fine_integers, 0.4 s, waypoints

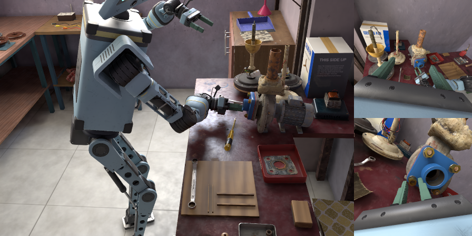R 589 -76 826, 91 -39 -15, -16 -67 73, 27. L 491 166 1180, 64 -67 -39, -72 -69 0, 90. Base. Camera -49 -1456 1773, 18 82 -55, 97 -25 -6
58895,-7565,82595,18999,4091,13567,2719,49114,16643,117986,21196,-9063,14116,9001,0,0,0

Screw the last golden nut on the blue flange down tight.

58890,-7592,82728,16163,8695,9780,2740,49090,16664,118015,21188,-9055,14093,9001,-6,3,0
